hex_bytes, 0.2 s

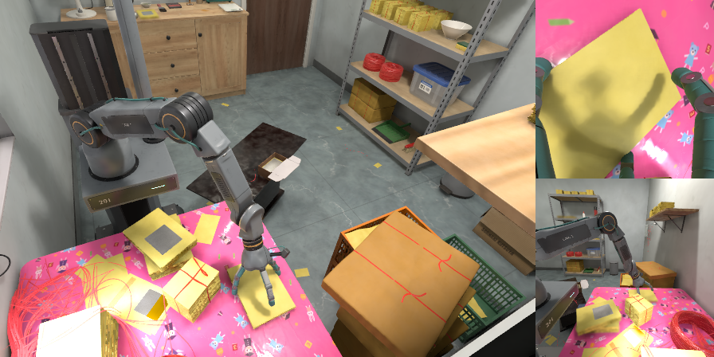R 38 889 453, 22 87 -44, -59 -24 -77, 142, tips 0 -88 144, 56 32 151, -74 47 143. Camera 922, 4 68 73, 100 -6 0

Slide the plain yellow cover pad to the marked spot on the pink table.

8007FF8008008008001A17F37B37E08118007FA7B38697E2
